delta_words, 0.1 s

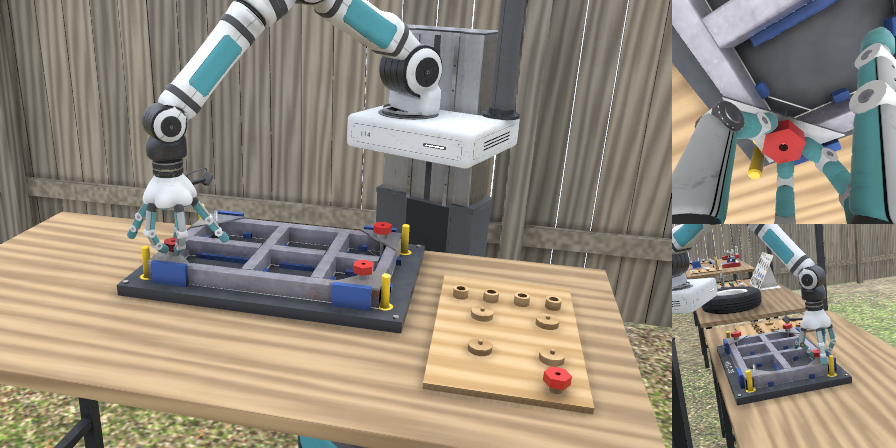R -325 528 1266, 0 100 0, -6 0 -100, 31, tips 0 -24 145, 99 -32 141, 14 18 145, -13 21 145, -99 -32 140. Base. Camera 597, 1 35 94, 100 -2 0

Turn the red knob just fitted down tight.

R up 1 away 1 cw 25 close 15t500528482i501500500m485480486r515476484l503501502 B500500500
